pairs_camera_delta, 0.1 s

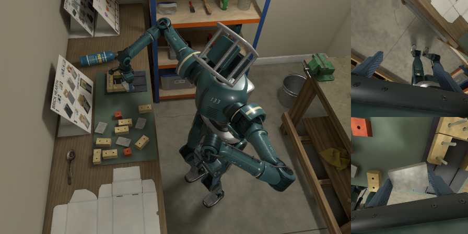R -294 -200 1809, -3 59 81, -53 -69 49, 77. L 123 220 1210, -2 59 81, -56 -67 48, 110. Base. Camera 1478, 2 -59 -80

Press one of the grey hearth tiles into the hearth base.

R: position x=-3 y=-50 z=+33 rotation rx=-0.2 ry=+6.9 rz=+8.6 grip=-10 | L: position x=+0 y=+0 z=+0 | base forward=+0 left=+0 turn_left=+0.0
